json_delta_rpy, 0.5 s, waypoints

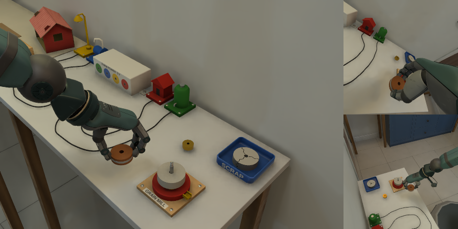R 546 56 78, 1 0 -100, 100 8 1, 37, tips 16 22 124, 24 74 125, 6 74 125. Base. Camera 510 -467 577, 21 76 -61, 97 -25 2

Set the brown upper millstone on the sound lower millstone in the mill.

{"arm": {"position": {"x": 83.1, "y": -48.8, "z": 28.3}, "rotation": {"roll": -0.2, "pitch": 0.3, "yaw": -5.6}, "grip": 0.25, "thumb": {"thumb_x": 0.9, "thumb_y": 7.9, "thumb_z": -1.8}, "index": {"index_x": -1.3, "index_y": -5.1, "index_z": -0.7}, "middle": {"middle_x": 0.1, "middle_y": -4.1, "middle_z": -1.0}}, "base": {"forward": -0.2, "left": 0.0, "turn_left": 0.0}}
